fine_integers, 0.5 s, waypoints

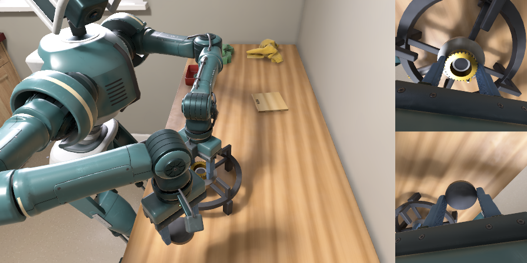R 377 -372 147, 0 0 -100, -63 -77 0, 57. L 375 -147 82, -1 -1 -100, 86 -50 0, 57. Base. Camera 494 -667 653, -18 75 -63, 98 19 -4
37668,-37208,14685,-29548,10561,-44,5693,37489,-14743,8221,27206,15645,-125,5673,0,0,0

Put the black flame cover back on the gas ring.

37637,-37196,14787,-29549,10561,-50,4000,37407,-14721,7880,27198,15640,-121,7573,2,0,0
